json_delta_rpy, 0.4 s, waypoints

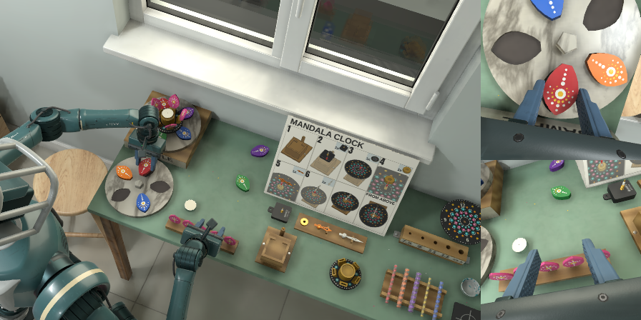R 489 -245 130, 72 27 -64, 36 -93 0, 56. L 522 91 51, -25 -9 -96, -39 92 1, 42. Base. Camera -33 -705 1759, 40 30 -87, 68 -73 7

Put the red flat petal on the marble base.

{"right": {"position": {"x": -0.4, "y": -0.8, "z": -0.4}}, "left": {"position": {"x": 0.0, "y": 0.0, "z": -8.0}, "rotation": {"roll": 0.1, "pitch": -0.1, "yaw": -0.4}, "grip": 0.28}, "base": {"forward": -0.1, "left": 0.2, "turn_left": 0.0}}
